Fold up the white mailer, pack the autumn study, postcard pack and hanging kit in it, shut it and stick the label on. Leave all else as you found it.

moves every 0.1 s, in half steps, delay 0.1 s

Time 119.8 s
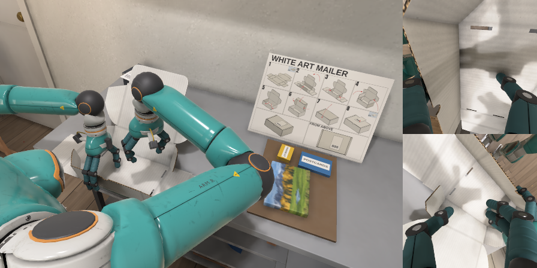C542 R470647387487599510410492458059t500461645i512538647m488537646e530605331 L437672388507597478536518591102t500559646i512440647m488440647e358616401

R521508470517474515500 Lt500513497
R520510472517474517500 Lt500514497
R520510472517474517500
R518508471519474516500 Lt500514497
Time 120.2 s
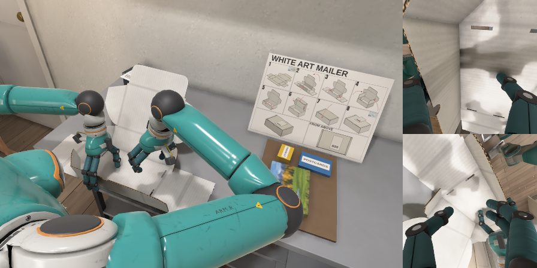C542 R474648380473594520421490440060t500461645i512538647m488537646e539607315 L437672388507597478536518591103t500559646i512440646m488439647e358616401

R519508469519474516500
R519508469517474517500
R519508469517474517500 Lt500506499
R517508468517474515500 Lt500503500
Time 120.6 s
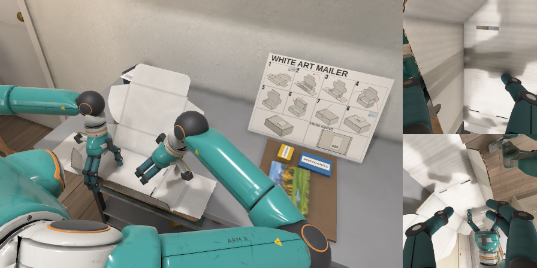C542 R478649373457587526436491424060t500461645i512538647m488537646e545609298 L438672388507597478537518591112t500568644i512440646m488439647e358616401

R517508468517474515500 Lt500501500
R517512468518474517500 Lt500499501
R518520471519474516500 Lt500493502i500502501m500502500
R515540478515480511500 Lt500488503i500506501m500505501
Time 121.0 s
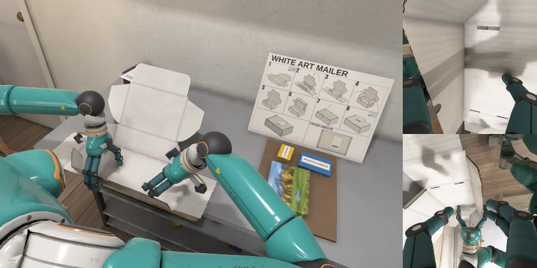C542 R482650365440575528455497411060t500461645i512538647m488537646e547610280 L438672388507597478537518591112t500569644i512440646m488439647e358616401

R510566489507488508500 Lt500484503i500510501m500508501
R506582501503494504500
R505586504
R509562518 Lt500489502i500502500m500502500
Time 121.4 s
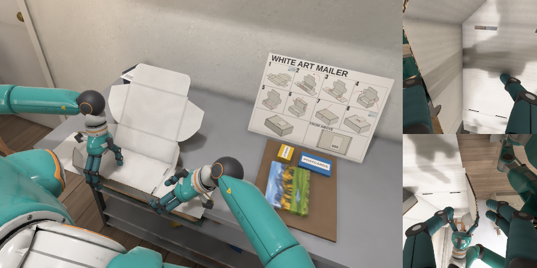C542 R484662363434571527462500407060t500461645i512538647m488537646e544616277 L438672389508597478537518591102t500565645i512447647m488445648e358616401

R520528538
R521506554 Lt500491501m500500499
R517500559
R504500557
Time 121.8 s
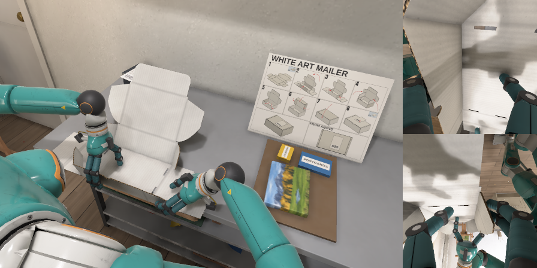C542 R488670372434571526463500407060t500461645i512538647m488539646e541622285 L438672389507597478537518591099t500564645i512448647m488447647e358616401

R487502556 Lt500496501i500492499m500494499
R472502551 Li500491500m500493500
R460502543m500496500 Lt500496502
R450500532 Lt500495502i500496500
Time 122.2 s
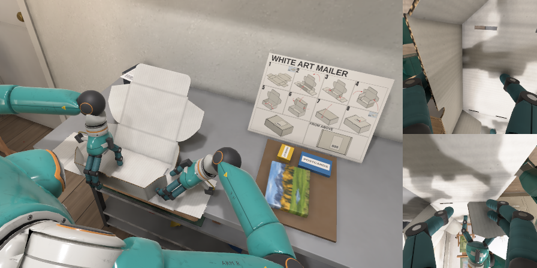C542 R484670383434571526463500407061t500461645i512538647m488540646e538625296 L438672389507597478537518591106t500565644i512442647m488442647e358616401

R444500520 Lt500494503
R446500501m500498501 Lt500492503
R456500482
R497498468 Lt500491502
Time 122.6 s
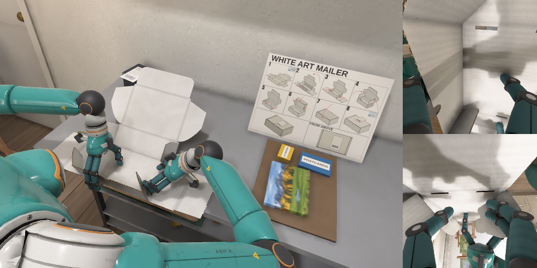C542 R473670385434571526462500407059t500461645i512538647m488535647e536627299 L438672389508597478537518591109t500566645i512439647m488440647e358616401

R554494464m500502500 Lt500490502
R583492450i500502500m500503500 Lt500489502
R583490435 Lt500489502
R564492419500506500500t500492500i500509500m500510500 Lt500489502i500501500
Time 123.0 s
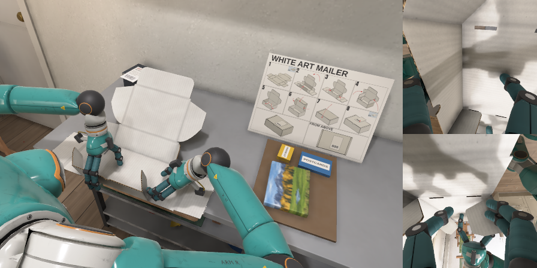C542 R482669377435571527462500407059t500461645i512537647m488536647e540623290 L438672389508597478537517591109t500565645i512439647m488440647e358616401

R541496407500514500500t500487500i500513500m500513500 Lt500488502
R522500400500518500500
R512502399501522503500e499444385 Lt500487503
R507502400501524503500t500498500e492432388
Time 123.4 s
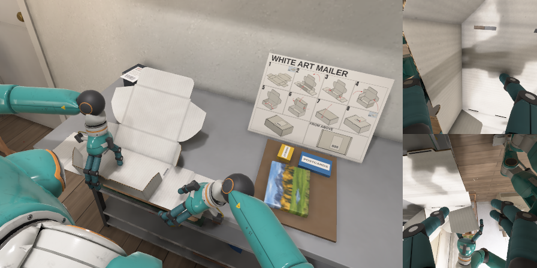C542 R492668355439571534452501412082t500450645i512549647m488548647e544609260 L438672389508597478537517591108t500564645i512439647m488440647e358615400

R505502399499524502500e491410401 Li500501500
R502504426497516501500e496420443 Lt500486502
R499502469500506500500e497466479
Re498496495
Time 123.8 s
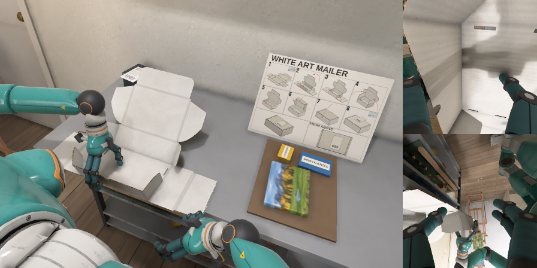C542 R493668338444571542440500420084t500449645i512550647m488550647e543595247 L438672389508597479537517591107t500564645i512440647m488440647e358615400

Lt500485502
hold
hold
hold
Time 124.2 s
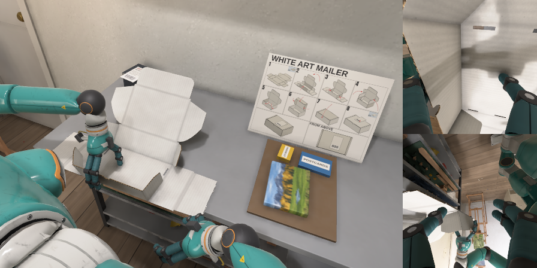C542 R493668337444571543440501420085t500449645i512550647m488550647e543595247 L438672389508597479537517591106t500563645i512440646m488440647e358615401

R502500501 Lt500485502
R503500499
hold
Lt500485502
hold
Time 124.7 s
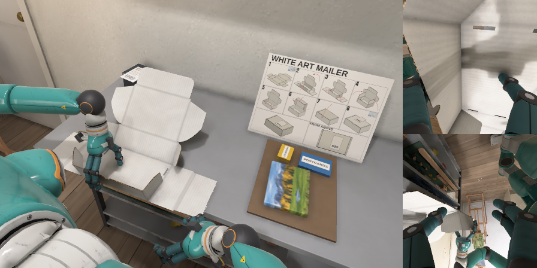C542 R494668337444571543440501420085t500449645i512550647m488550647e543594247 L438672389508597479537517591106t500562645i512440646m488440647e358615401

Lt500485502
R502508501 L490518489489504506500
R506536505 L486518491489514506500t500484502i500500501
R510566511 L482518496490524507500
R509576513 L481518498489528508500
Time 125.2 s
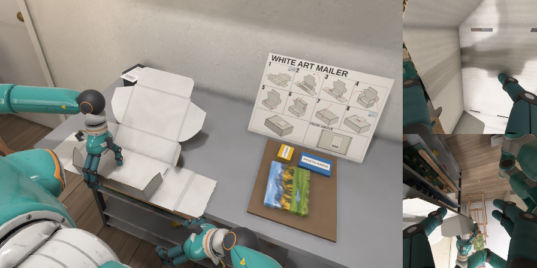C542 R495674337444571543440500420085t500449645i512550647m488550647e543598247 L437672390506597478543517589105t500561645i512439647m488440647e358615401

R511574514 L481518498488530508500t500486502i500501500
R515552525 L481518498489532506500
R517528534 L481520498490532507500
R519504540 L483518499489532508500t500488502
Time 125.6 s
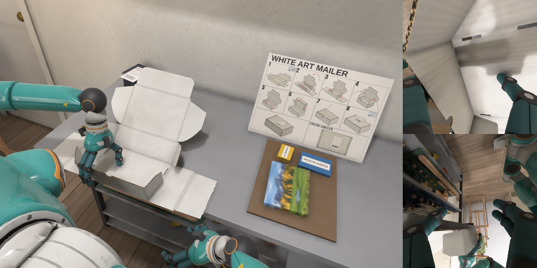C542 R498687343443570543440500420085t500449645i512550647m488550647e540614251 L434672392500598478563517575103t500559646i512439647m488440647e359613402

R516484536498500499500 L483518499489530508500t500489502
R515454520498494499500 Lt500490502i500501500
R513432506500486500500 L491520491t500491502
R506424505500484500500 L492520489490504507500t500492502
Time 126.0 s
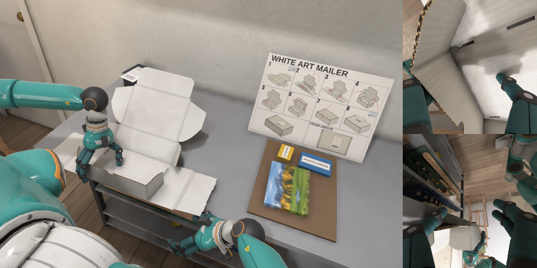C542 R501681348442571541443500418084t500449645i512550647m488550647e542613255 L433672393497598478572517567102t500559646i512439647m488440647e360612402

R499426511500484500500
R493428519500482500500 L493520490t500493502
R489430524500482500500
R483432527500482500500t500499500 Lt500494502
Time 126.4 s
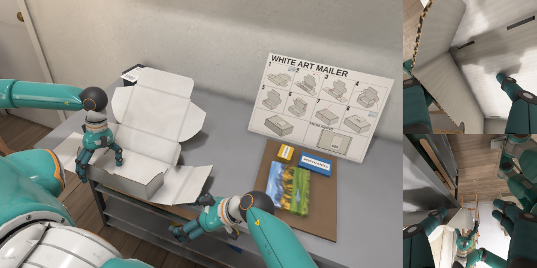C542 R500664350438571533454500411084t500449645i512550647m488550647e545605258 L433672393497598478572517567102t500559646i512440647m488440647e359612402

R481446531503482499500 Lt500495501
R494478546512478499500
R511508558520476496500 Lt500495501
R516520560525476494500 Lt500496501i500502500
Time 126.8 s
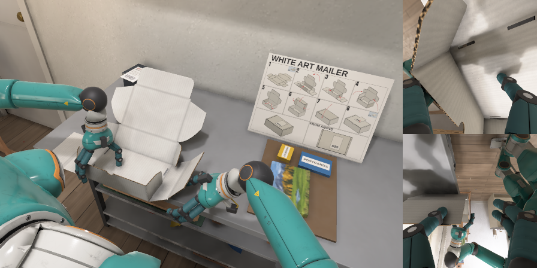C542 R498655358434570527468506406084t500449645i512550647m488550647e547605268 L432672393497598478572517567103t500560646i512439646m488440647e359612402

R517520563525476494500
R514518568525476494500 Lt500497501
R505512569521480497500t500498500 Lt500497501
R480490557508494502500 Lt500498501
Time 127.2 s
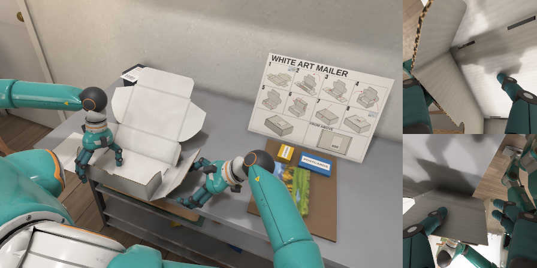C542 R501659372431567528486525404084t500449645i512550647m488550647e544615280 L432672393497598478572517567103t500560646i512440646m488440647e359612402

R457470544494508508500 Li500500501
R451464534484518510500
R455468525479522512500 Lt500499501
R465478523476524513500
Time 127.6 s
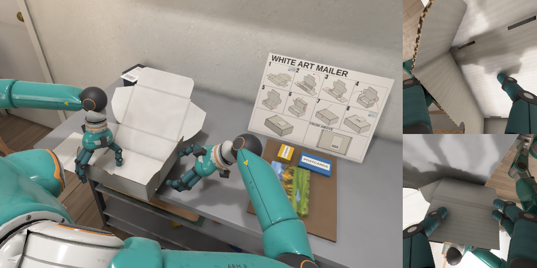C542 R491652382429564529475516404085t500448646i512550647m488550647e543617291 L432672393497598478572517567104t500560646i512439647m488440647e359612402

R476486522476522513500 Lt500499501
R493498521476522513500 Lt500499501
R508508521476522513500 Lt500500501i500501500
R512514521475522515500t500501500
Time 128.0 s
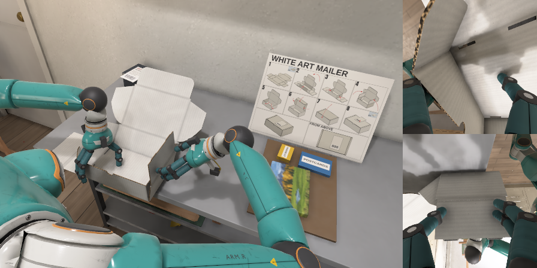C542 R488651385428563529461498408086t500447646i512550647m488551647e542617295 L432672393497598478572517567104t500561646i512440647m488440647e359612402

R513514524475520515500
R515514525476520513500
R515516525478520514500t500495500i500505500m500505500 Lt500501500
R514520526481518513500t500491500i500510500m500511499
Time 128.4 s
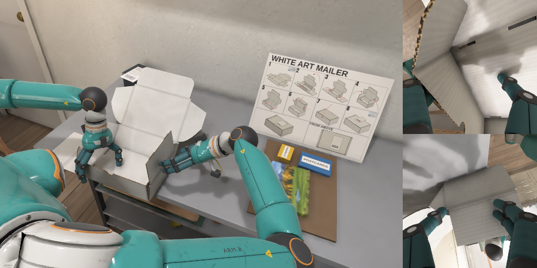C542 R491653390426560529449476418086t500448646i512550647m488551647e541618299 L432672393497598478572517567104t500561646i512440647m488440647e359612402

R512528530484512510500m500512499
R507540532496498505500m500510499
R502552534506486501500
R499558535510482498500 Li500500499
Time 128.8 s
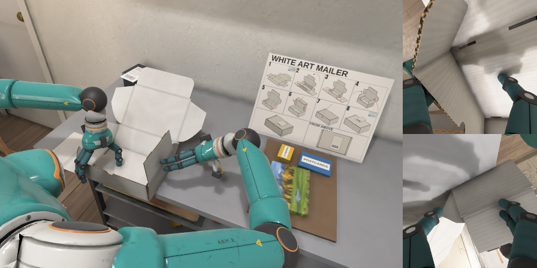C542 R493660396423557527448467421106t500440646i512560647m488565646e537621305 L432672392497598478572517567105t500561646i512440647m488440647e359612402

R500552533510484498500m500499501
R501532521507490499500m500496501 Li500499500
Rm500494501 Li500499500
Rm500493501
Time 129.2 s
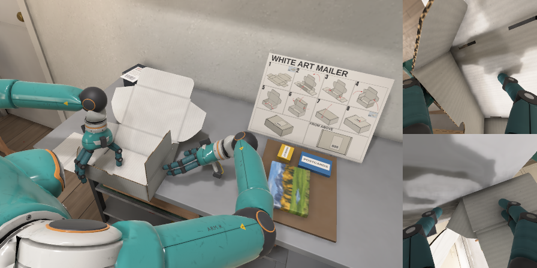C542 R493669401420555522456471415107t500439645i512560647m488567645e530624315 L432672393497598478572517567105t500561645i512439646m488440647e359612402

Rm500493501
R498502504501500498500m500493502
R495506506504488497500m500493502
R489508508508478497500m500493502
